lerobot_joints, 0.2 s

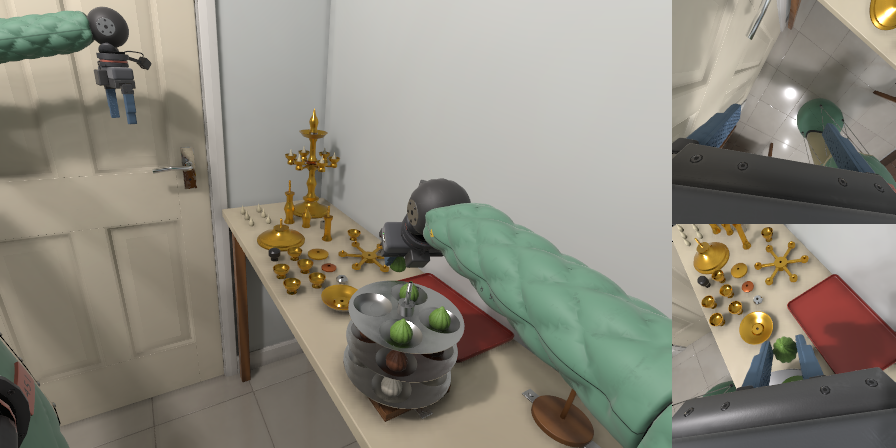R joints 121 64 -109 122 -80 51 8, 713 -215 182, 42 49 -76, 76 -65 0, 31. L joints 13 116 11 110 124 -102 24, 511 558 358, 0 0 -100, 0 -100 0, 110. Torso joints 494. Base. Camera 161 -530 521, 69 60 -40, 68 -73 6
{"right_j1.pos": 121.2, "right_j2.pos": 63.6, "right_j3.pos": -108.9, "right_j4.pos": 121.6, "right_j5.pos": -79.6, "right_j6.pos": 50.7, "right_j7.pos": 8.4, "right_grip.pos": 29, "left_j1.pos": 13.3, "left_j2.pos": 116.5, "left_j3.pos": 11.0, "left_j4.pos": 110.5, "left_j5.pos": 123.7, "left_j6.pos": -102.1, "left_j7.pos": 23.8, "left_grip.pos": 100, "t1.pos": 493.6, "forward.pos": 0.0, "left.pos": 0.0, "turn_left.pos": 0.0}

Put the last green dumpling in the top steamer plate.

{"right_j1.pos": 124.8, "right_j2.pos": 68.0, "right_j3.pos": -109.7, "right_j4.pos": 127.9, "right_j5.pos": -81.5, "right_j6.pos": 53.4, "right_j7.pos": 14.0, "right_grip.pos": 28, "left_j1.pos": 13.3, "left_j2.pos": 116.4, "left_j3.pos": 10.9, "left_j4.pos": 110.6, "left_j5.pos": 123.6, "left_j6.pos": -102.1, "left_j7.pos": 23.8, "left_grip.pos": 100, "t1.pos": 494.9, "forward.pos": 0.0, "left.pos": 0.0, "turn_left.pos": 0.0}
